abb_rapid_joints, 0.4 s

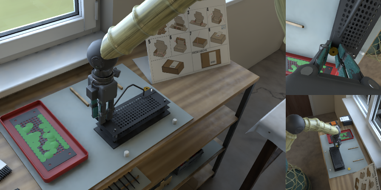R joints 143 3 13 105 -15 -40 123, 732 -128 89, 0 0 -100, -98 22 0, 24. Torso joints 524. Base. Camera 283 406 798, 37 -65 -66, -82 -57 9
MoveAbsJ [142.8,2.6,12.8,104.6,-14.9,-40.1,123.1], vmax, fine, tool0;
g_MoveTo 23.7;
Set_torso [524.0];
Set_base [0.0,0.0,0.0];

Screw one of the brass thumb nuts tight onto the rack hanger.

MoveAbsJ [142.4,4.6,14.4,104.8,-18.8,-40.6,117.3], vmax, fine, tool0;
g_MoveTo 34.9;
Set_torso [525.5];
